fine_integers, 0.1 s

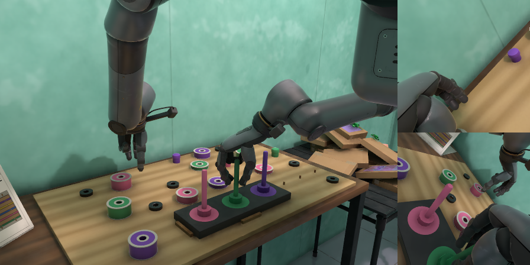R 424 7 94, 1 -2 -100, 89 45 0, 17, tips 17 30 123, 25 63 125, 6 63 125, -13 40 67. L 704 106 82, 1 0 -100, -96 29 -1, 67, tips 17 -5 124, 27 -88 125, 6 -88 125, -13 -40 66. Camera -79 561 447, 72 -63 -31, -66 -75 0
42449,678,9408,16384,26622,-177,1680,1718,2997,12333,2498,6329,12498,560,6325,12465,-1312,4038,6652,70372,10577,8239,-18622,25190,-36,6671,1655,-505,12365,2733,-8814,12472,560,-8836,12464,-1309,-3999,6635

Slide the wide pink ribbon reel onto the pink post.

42377,587,9496,9404,29840,-60,1666,1720,2976,12344,2498,6373,12449,560,6317,12468,-1323,4026,6633,70402,10608,8226,-18623,25191,-36,6688,1677,-477,12366,2767,-8880,12457,560,-8853,12466,-1332,-4066,6581
